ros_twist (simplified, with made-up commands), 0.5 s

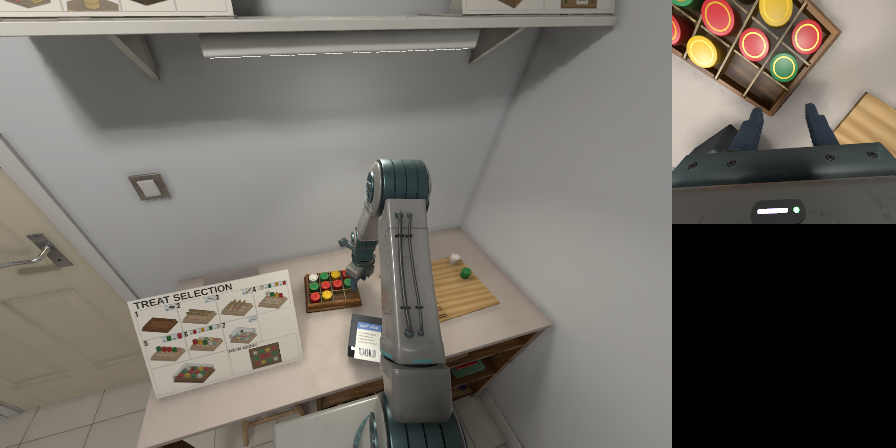R 552 -92 91, 3 2 -100, 59 -80 0, 50. Base. Head -14 40. Camera 6 129 856, 74 -19 -64, -24 -97 0

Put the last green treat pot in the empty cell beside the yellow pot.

twist: {linear: {x: -0.009, y: -0.233, z: 0.001}, angular: {x: 0.04, y: -0.08, z: -0.12}}
gripper: {position: 0.050}
cmd_vel: {linear: {x: 0.000, y: 0.000}, angular: {z: 0.000}}
head: {pan: 0.00, tilt: 0.00}
